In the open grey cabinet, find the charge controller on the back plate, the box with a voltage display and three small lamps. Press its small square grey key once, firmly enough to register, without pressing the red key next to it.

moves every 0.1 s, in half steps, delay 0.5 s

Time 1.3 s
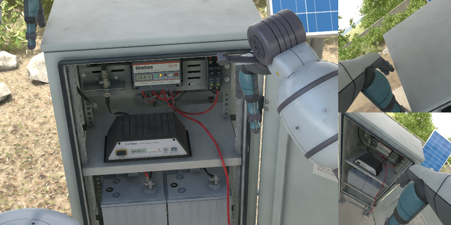C532 R535664515500600500495500600119t521486652i530630654m506630655e584682414 L401653607500600500505500400119t521514652i530370654m506370654e346668509

hold
Rt509505502i500504498m500501500
Rt546532501i502518492m500511498
Rt572569484i504529484m500528494
Rt564600459i506536476m500542485
Rt516608442i506530475m501545475
Rt481580453i504521480m501531478
Rt476540476i501506494m501512490
Rt487511495i499498502m500499501
Rt495490509i491470522m499470520
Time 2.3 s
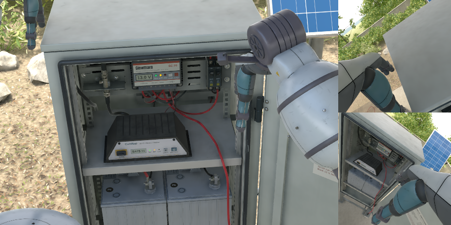C532 R535664515500600500495500600100t581530648i533651644m506650651e584682414 L401653607500600500505500400119t521514652i530370654m506370654e346668509

Rt490473515i488429533m499406518
Rt477456514i492404523m501382480
Rt463446500i497424507m503405446
Rt464455491i500458497m503458449
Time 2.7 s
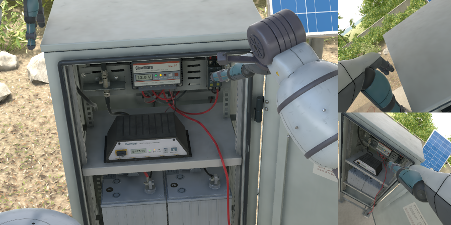C532 R535664515500600500495500600035t579624594i537672626m507686629e584682414 L401653607500600500505500400119t521514652i530370654m506370654e346668509

Rt477474492
Rt489490495i500496499m500497492
Rt497498498m500499495
R496506509504504502500t498498498i500496499m500500496
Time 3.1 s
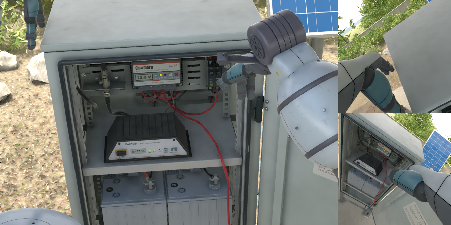C532 R535664515500600500495500600000t561593610i525591659m506576635e584682414 L401653607500600500505500400119t521514652i530370654m506370654e346668509

R489512524506508506500t498498498
R481524541512514511500i501496499
R475534558519520514500i501496499
R472540568522522517500i501496499
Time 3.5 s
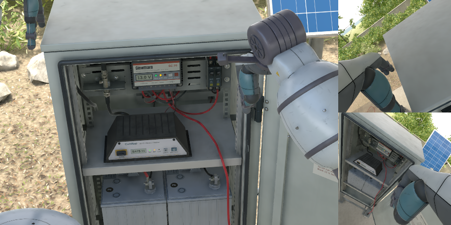C532 R535664515500600500495500600000t532557602i525567656m508554596e584682414 L401653607500600500505500400119t521514652i530370654m506370654e346668509

R470540569525524517500t499500500
R467540568525524517500
R467538568525524517500
R467540568525524520500
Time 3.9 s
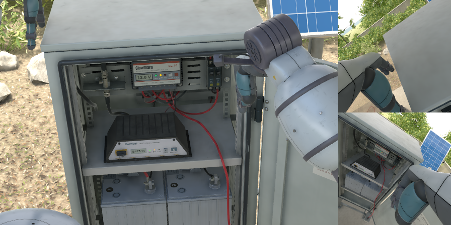C532 R532668521495600507503493600000t530555600i525563655m508555593e586684415 L401653606500600500505500400119t521514652i530370654m506370654e346668509

R467542568525524520500
R469542570525524517500
R468540573525524517500
R467540571525524517500
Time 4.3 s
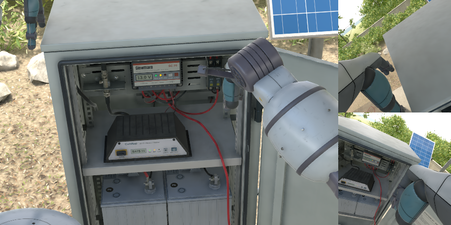C532 R525676537485596525522479595000t530554600i526561654m508555593e587686417 L402653607500600500505500400119t521514652i530370654m506370654e346668509

R467540571525524517500
R467538571526524519500
R466540574526524519500e475464561
R466540574525524517500e472464575
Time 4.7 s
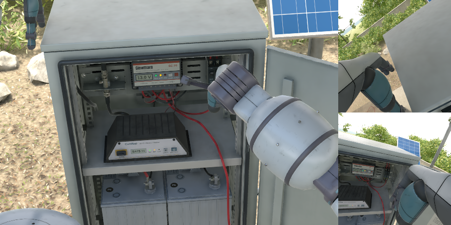C532 R518685552479588543541468585000t530554600i526561654m508555593e586683421 L402653607500600500505500400119t521514652i530370654m506370654e346668509

R469540574525524517500e465462584
R469538574525524517500
R467538575525524517500
R467536575523524518500
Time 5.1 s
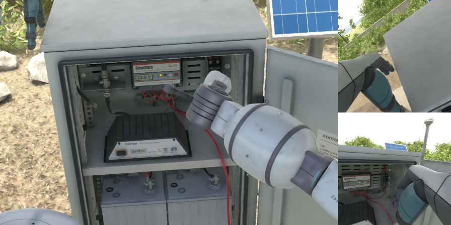C532 R511692568477576561560461570000t530554600i526561654m508555593e580675430 L401653606500600500505500400119t521514652i530370654m506370654e346668509

R468534577523524518500
R471534578525524517500
R472532579525524517500
R475528573523522518500e443516615
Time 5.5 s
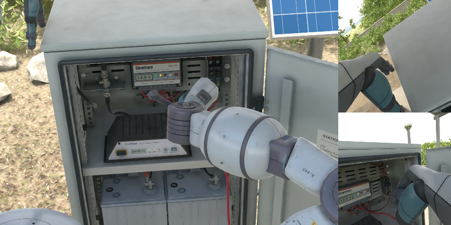C532 R504700584481561577576460551000t529554600i526561654m508555593e571666449 L402653607500600500505500400119t521514652i530370654m506370654e346668509

R479522563523522518500e467544611
R489516550521522515500e483558596
R495508537516518511500e485544569
R500504522510510508500
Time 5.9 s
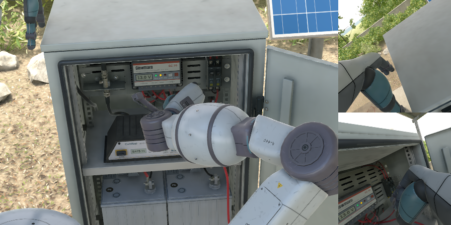C532 R498707601488545589588464530000t529554600i526560654m508555593e556662473 L401653607500600500505500400119t521514652i530370654m506370654e346668509

hold
hold
hold
hold
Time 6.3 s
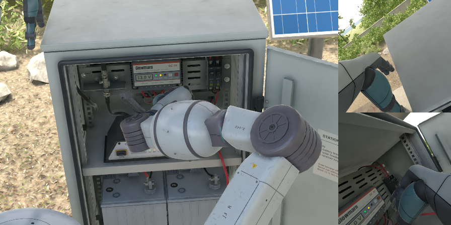C532 R494710615499530595596472510000t529554600i526560654m508555593e550672493 L401653607500600500505500400119t521514652i530370654m506370654e346669509

hold
hold
R501502502
R503500501
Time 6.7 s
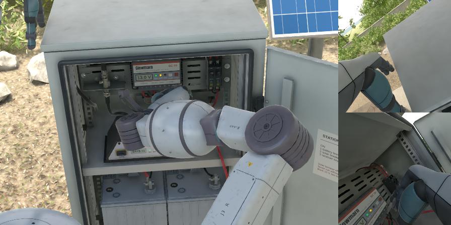C532 R494710616500527596596474507000t529554600i526560654m508555593e549672495 L401653606500600500505500400119t521514652i530370654m506370654e346668509

hold
hold
hold
R497500514
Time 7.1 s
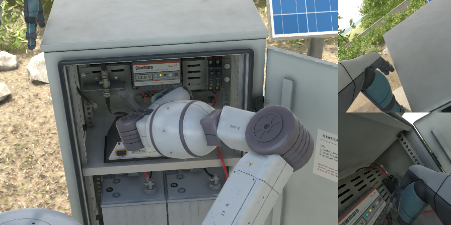C532 R494710617500527596596474507000t529554600i526560654m508555593e549672495 L401653607500600500505500400119t521514652i530370654m506370654e346669509

R493498526e497516521
R489496535e499530532
R492496540e492524529
R491496539e483510522
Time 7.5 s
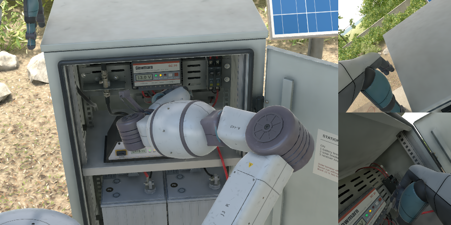C532 R494710617500527596596474507000t529554600i526560654m508555593e550672495 L402653606500600500505500400119t521514652i530370654m506370654e346668509

R493496533502500499500e483504518
R494494528
R496498524
R498498520
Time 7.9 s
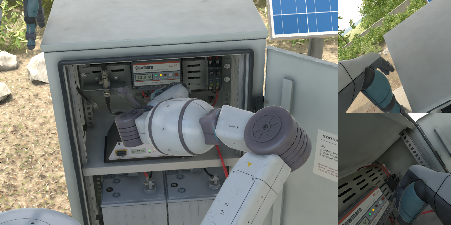C532 R493709622501527596596474507000t529554600i526560654m508555593e548676500 L401653606500600500505500400119t521514652i530370654m506370654e346668509

R500502519
R500502514e501510509
R500502512e506518510
Re505514508
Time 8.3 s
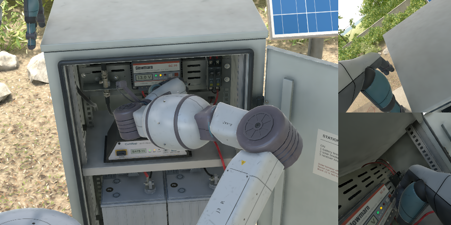C532 R491709630501527596596474506000t529554600i526560654m508555593e544677503 L401653607500600500505500400119t521514652i530370654m506370654e346669509

hold
hold
hold
R498502497
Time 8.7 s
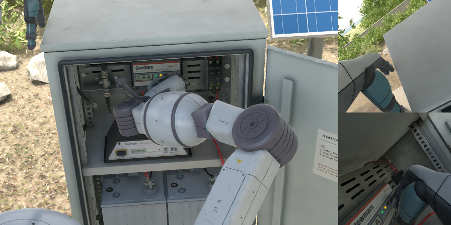C532 R491709632501526596596474506000t529554600i526560654m508555593e544679505 L401653606500600500505500400119t521514652i530370654m506370654e346668509

R500502481i499500500
R502502458
R503500434e532496468
R507496410i500499500e540496458
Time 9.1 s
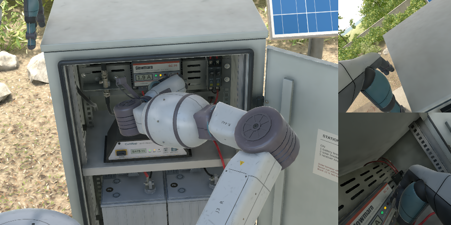C532 R491709632501526596596474506000t529554600i526559654m508555593e545679505 L402653606500600500505500400119t521514652i530370654m506370654e346668509

R507498399e544496453
R506498394e543494449
R506502397e542496450
R505502404e537496453
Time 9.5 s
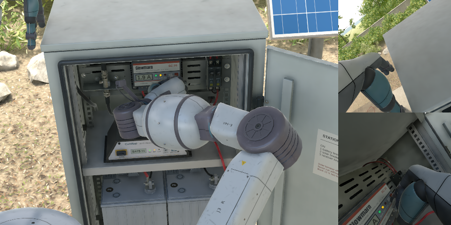C532 R491709627501526596596474506000t529554600i526560654m508555593e549678501 L401654607500600500505500400119t521514652i530370654m506370654e346668509

R505500414e531498459
R504500431e523500469
R503500453e516500480
R502500477
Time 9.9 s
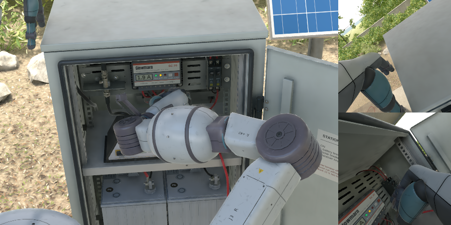C532 R493709605500526597596474507000t529554600i526560654m508555593e558677491 L402653606500600500505500400119t521514652i530370654m506370654e346669509

hold
hold
hold
hold
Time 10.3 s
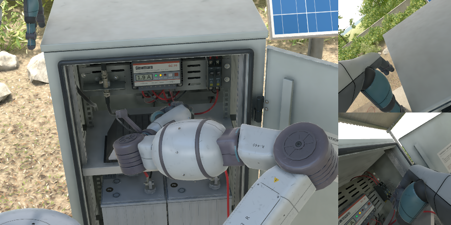C532 R494709588500526597596474507000t529554600i526560654m508555593e563677484 L401653606500600500505500400119t521514652i530370654m506370654e346668509

hold
R498498497
R496498498
R496498498
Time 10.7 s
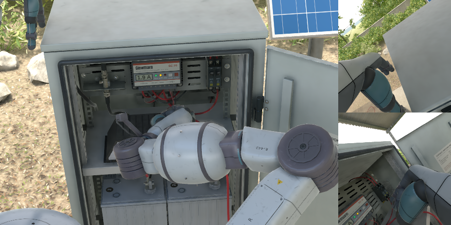C532 R494709586501526596596474506000t529554600i526560654m508555593e564677483 L401653607500600500505500400119t521514652i530370654m506370654e346668509

hold
hold
hold
hold
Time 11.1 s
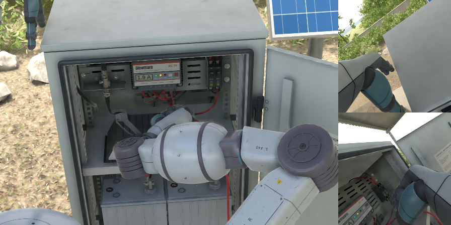C532 R494708586501526596596474506000t529554600i526560654m508555593e563677484 L402653606500600500505500400119t521514652i530370654m506370654e346668509

hold
hold
hold
hold
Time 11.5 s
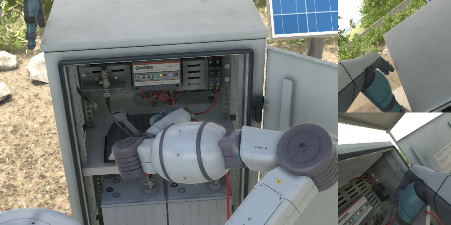C532 R494708586501526596596474506000t529554600i526560654m508555593e563677483 L401653607500600500505500400119t521514652i530370654m506370654e346668509

hold
hold
hold
hold
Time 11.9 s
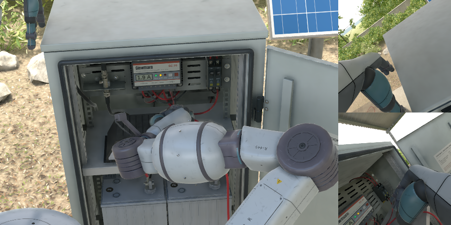C532 R494708586501526596596474506000t529554600i526560654m508555593e563677483 L401653607500600500505500400119t521514652i530370654m506370654e346668509

hold
hold
hold
hold
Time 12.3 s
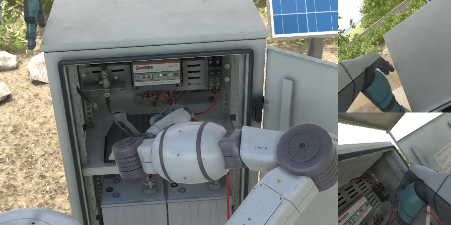C532 R494708586501526596596474506000t529554600i526560654m508555593e563677483 L401653607500600500505500400119t521514652i530370654m506370654e346668509

done
